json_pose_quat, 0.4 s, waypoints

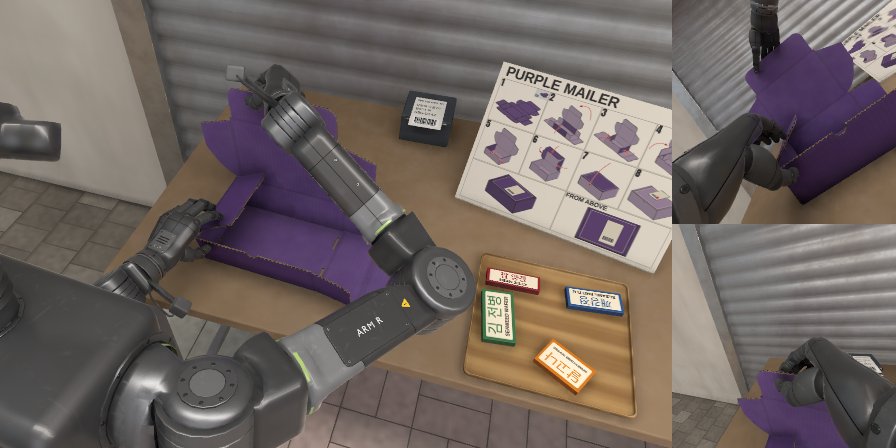R 587 9 1079, 23 73 -65, 96 -4 29, 0, tips 16 43 122, 20 55 125, 4 54 124, -12 52 121, -27 57 109. L 427 43 867, 71 -7 -70, -70 7 -71, 51, tips 15 -22 125, 21 -87 127, 4 -89 125, -12 -93 122, -27 -95 107. Base. Camera -135 -420 1651, 64 23 -74, 35 -94 1
{"right": {"position": [0.587, 0.009, 1.079], "rotation": [0.179, -0.613, -0.669, -0.380], "gripper": 0.000, "thumb": [0.016, 0.043, 0.122], "index": [0.020, 0.055, 0.125], "middle": [0.004, 0.054, 0.124], "ring": [-0.012, 0.052, 0.121], "little": [-0.027, 0.057, 0.109]}, "left": {"position": [0.427, 0.043, 0.867], "rotation": [0.260, -0.617, 0.685, -0.286], "gripper": 0.051, "thumb": [0.015, -0.022, 0.125], "index": [0.021, -0.087, 0.127], "middle": [0.004, -0.089, 0.125], "ring": [-0.012, -0.093, 0.122], "little": [-0.027, -0.095, 0.107]}, "base": [0.000, 0.000, 0.000]}

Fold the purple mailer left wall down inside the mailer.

{"right": {"position": [0.580, 0.009, 1.078], "rotation": [0.170, -0.606, -0.671, -0.392], "thumb": [0.018, 0.070, 0.108], "index": [0.020, 0.029, 0.110], "middle": [0.005, 0.047, 0.121], "ring": [-0.011, 0.050, 0.120]}, "left": {"position": [0.433, 0.042, 0.869], "rotation": [0.276, -0.600, 0.684, -0.310], "gripper": 0.032, "thumb": [0.015, -0.026, 0.123], "index": [0.020, -0.072, 0.124], "middle": [0.004, -0.075, 0.124], "ring": [-0.012, -0.079, 0.122], "little": [-0.027, -0.080, 0.109]}}
